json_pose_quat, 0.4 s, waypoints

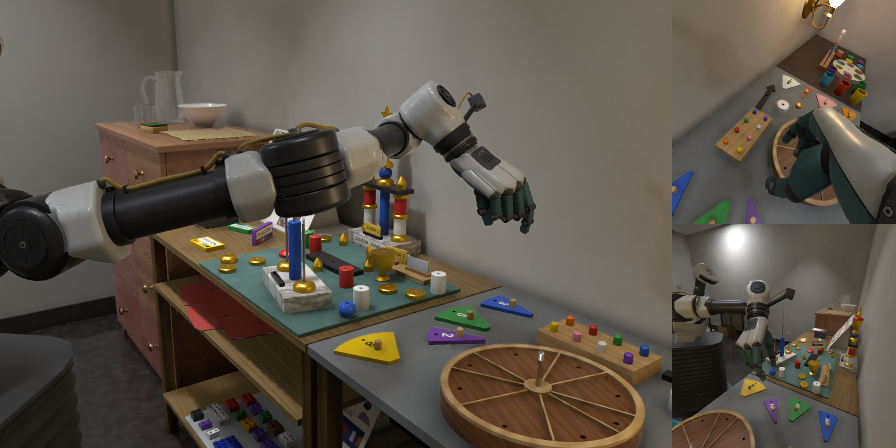R 381 -796 954, 25 -21 -94, -64 -77 0, 32, tips 15 14 124, 15 79 125, 6 44 74, -10 40 66, -21 39 60. Base. Camera -594 -624 1210, 96 11 -27, 11 -99 0
{"arm": {"position": [0.381, -0.796, 0.954], "rotation": [0.057, 0.926, -0.336, 0.158], "gripper": 0.032, "thumb": [0.015, 0.014, 0.124], "index": [0.015, 0.079, 0.125], "middle": [0.006, 0.044, 0.074], "ring": [-0.010, 0.040, 0.066], "little": [-0.021, 0.039, 0.060]}, "base": [0.000, 0.000, 0.000]}

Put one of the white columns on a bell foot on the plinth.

{"arm": {"position": [0.507, -0.754, 0.870], "rotation": [0.055, 0.946, -0.245, 0.207], "index": [0.015, 0.080, 0.125], "little": [-0.021, 0.039, 0.059]}}
